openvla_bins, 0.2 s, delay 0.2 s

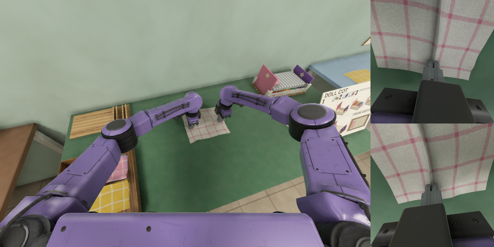R 210 -24 824, 0 57 82, -25 -79 55, 2. L 32 17 795, -1 57 82, 25 80 -55, 2. Base. Head 0 55. Camera 682, 0 -57 -82

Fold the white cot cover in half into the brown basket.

128 116 108 128 128 128 11 128 115 109 128 128 128 10 128 128 128 128 128
